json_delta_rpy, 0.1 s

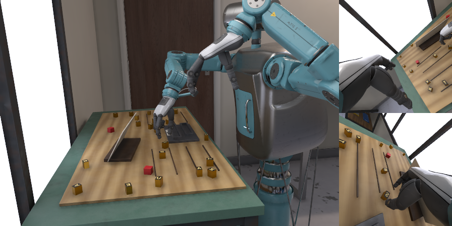R 497 104 67, 0 0 -100, 73 68 0, 26, tips 15 18 124, 15 76 125, 6 43 75. L 389 411 283, 0 0 -100, -100 0 0, 96, tips 15 12 123, 21 -106 124, 4 -106 125. Base. Camera 587 1141 401, -10 -97 -24, -99 12 -4

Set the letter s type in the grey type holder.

{"right": {"position": {"x": -0.4, "y": 0.9, "z": -0.5}, "rotation": {"roll": 0.0, "pitch": 0.0, "yaw": 0.3}, "grip": 0.28}}
